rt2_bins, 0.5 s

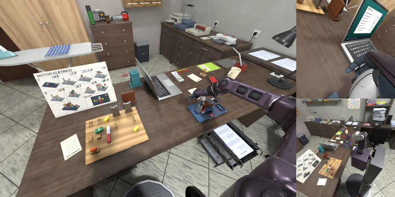R 493 -397 130, 0 0 -100, 80 60 0, 42, tips 13 2 104, 12 77 105, 5 37 62, -9 34 55, -18 32 50. Base. Head -13 46. Camera 130 -21 613, 68 -15 -72, -22 -98 0

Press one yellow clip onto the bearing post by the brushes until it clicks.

0 123 182 125 129 128 201 119 128 128 128 128 128 128 128 128 128 128 128 128 128 128 128 128 128 128 128 128
